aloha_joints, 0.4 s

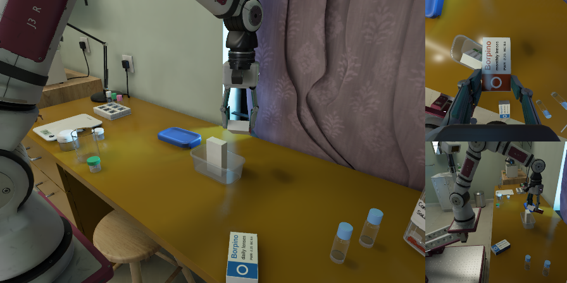R joints 12 25 1 95 -3 62 -39, 836 -113 183, -4 -3 -100, 47 -88 1, 54. Torso joints 286. Camera 303 -481 455, 67 58 -46, 65 -76 -1
[0.212, 0.444, 0.011, 1.656, -0.048, 1.077, -0.673, 0.45, 0.286]

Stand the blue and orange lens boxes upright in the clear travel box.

[0.062, 0.484, 0.038, 1.533, -0.211, 1.333, -0.680, 0.41, 0.286]
